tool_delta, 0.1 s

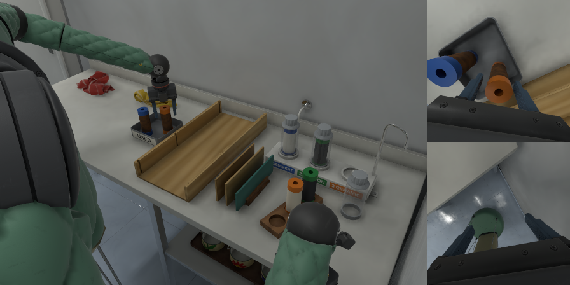R 143 672 393, 0 100 0, 57 0 -82, 110. L -240 707 1229, 0 100 0, 98 0 21, 66. Base. Camera 804, -3 58 82, 100 6 0

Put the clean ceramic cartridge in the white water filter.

R500500500 L500500483500500500500 B500500500
